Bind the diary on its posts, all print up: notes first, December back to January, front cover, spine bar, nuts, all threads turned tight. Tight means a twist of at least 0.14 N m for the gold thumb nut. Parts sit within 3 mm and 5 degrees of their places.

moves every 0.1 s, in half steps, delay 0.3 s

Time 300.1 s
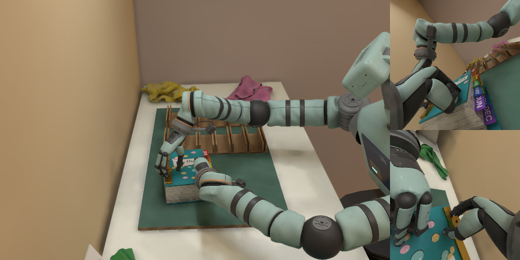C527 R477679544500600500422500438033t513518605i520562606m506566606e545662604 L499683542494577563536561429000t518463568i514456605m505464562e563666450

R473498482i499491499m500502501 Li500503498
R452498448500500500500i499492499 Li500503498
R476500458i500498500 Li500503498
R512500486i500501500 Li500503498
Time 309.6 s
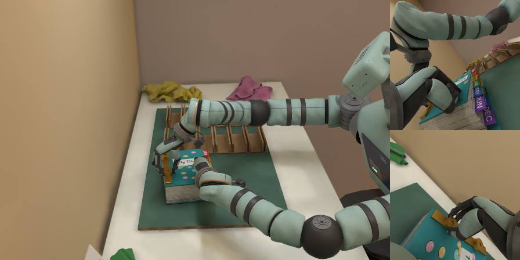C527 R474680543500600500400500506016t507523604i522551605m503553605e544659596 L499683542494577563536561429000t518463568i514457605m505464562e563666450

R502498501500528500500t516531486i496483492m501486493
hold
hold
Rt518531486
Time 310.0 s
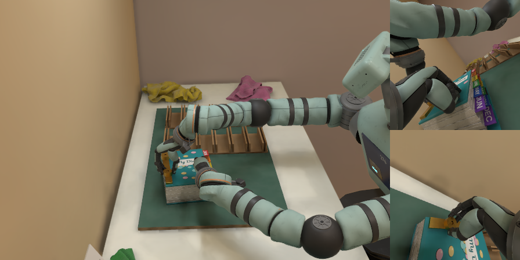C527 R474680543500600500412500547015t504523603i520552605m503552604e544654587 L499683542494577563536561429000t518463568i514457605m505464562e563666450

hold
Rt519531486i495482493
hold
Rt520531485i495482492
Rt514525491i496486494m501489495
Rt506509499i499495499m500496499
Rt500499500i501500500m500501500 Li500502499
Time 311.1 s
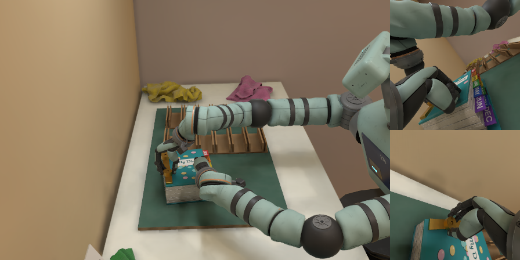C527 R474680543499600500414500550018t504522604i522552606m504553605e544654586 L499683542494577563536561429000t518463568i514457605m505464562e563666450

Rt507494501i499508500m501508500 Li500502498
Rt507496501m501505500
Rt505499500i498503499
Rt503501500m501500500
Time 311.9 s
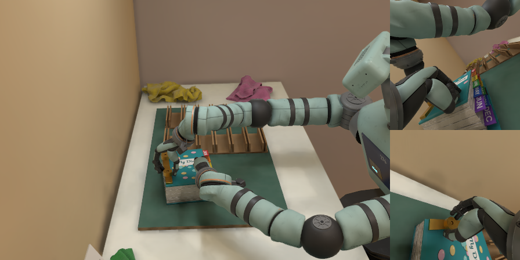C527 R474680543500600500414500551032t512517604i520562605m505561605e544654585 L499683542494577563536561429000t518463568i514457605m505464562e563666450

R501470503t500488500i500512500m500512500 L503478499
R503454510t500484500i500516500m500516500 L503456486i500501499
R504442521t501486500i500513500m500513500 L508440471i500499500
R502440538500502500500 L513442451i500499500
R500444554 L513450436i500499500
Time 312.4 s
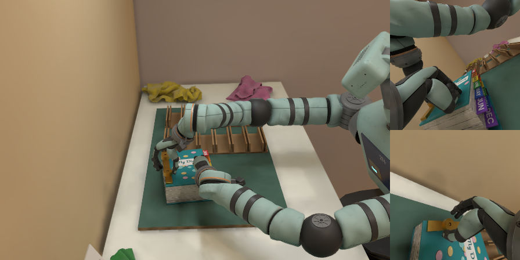C527 R473677543500600500414500551042t512512604i520567606m505567605e544653585 L499682542494578563536560429000t518463568i515461604m505464562e563665450

R497450557 L511458429i500499500
R495456554 L510462433i500499500
R499466540 L509470450i500499500
R502476527 L506478468i499500500
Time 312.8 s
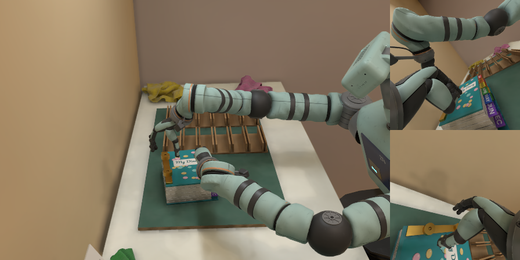C527 R473665551500600500414500552069t513498604i520580606m505580605e544647589 L500670532494578563536560429000t518463568i515462604m505464562e566658442

R503488514 L504488484i499500500
Li500499501
R504498501 Li500498501
hold
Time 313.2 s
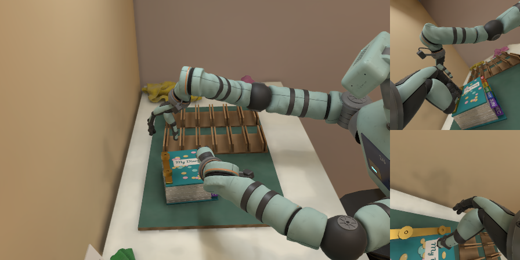C527 R471658560500600500414500552069t513498604i520580606m505580605e545643593 L502664521494578563536560429000t518463568i515462604m505464562e570655434

hold
hold
R506498500 L504500501
R508498501
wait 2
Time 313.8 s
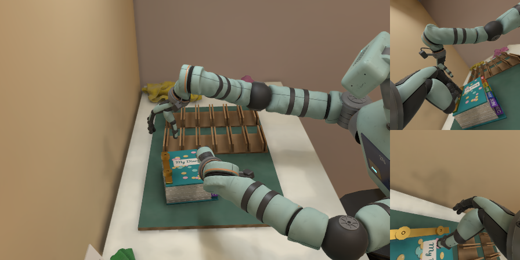C527 R471657561500600500414500552069t513498604i520580606m505580605e545643593 L502663520494578563536560429000t518463568i515460605m505464562e570655434

R504498500
hold
hold
hold
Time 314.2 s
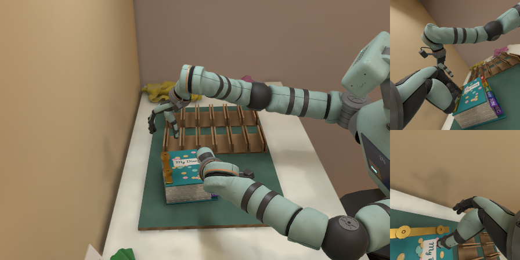C527 R472657561500600500414500552069t513498604i520580606m505580605e545643594 L502664520494578563536560429000t518463568i515460605m505464562e570655434

hold
hold
hold
hold
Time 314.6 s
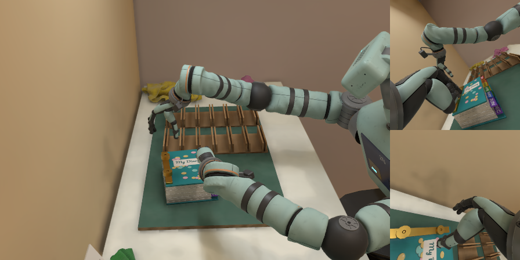C527 R472657561500600500414500552069t513498604i520580606m505580605e545643594 L502664520494578563536560429000t518463568i515460605m505464562e570655434

hold
hold
hold
hold
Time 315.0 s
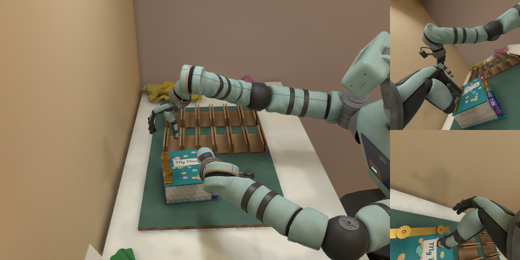C527 R472657561500600500414500552069t513498604i520580606m505580605e545643594 L502664520494578563536560429000t518463568i515460605m505464562e570655434

done
